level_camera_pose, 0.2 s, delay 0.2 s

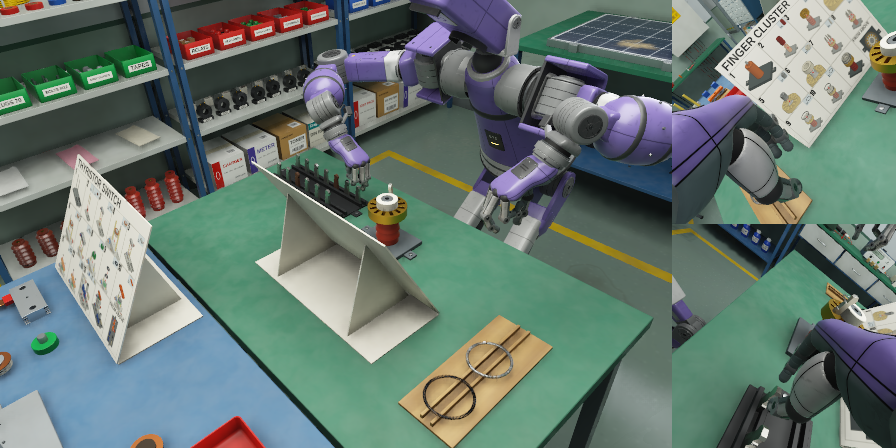R 8 724 1200, 0 100 0, 64 0 -76, 11, tips 15 28 125, 15 65 126, 6 44 74, -10 40 66. L 282 591 807, -1 100 0, 97 1 26, 33, tips 15 -22 124, 24 -71 125, 6 -71 125, -10 -40 66. Base. Camera 794, -4 58 81, 100 7 0
R502681550500600500564500424011t500500500i500500500m500500500r500500500 L571648452499600500597501526033t500500500i500500500m500500500r500500500 B500500500

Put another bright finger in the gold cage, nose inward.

R502683550500600500564500423010t500502500i500498500r500501500 L571648452500600500597501526034
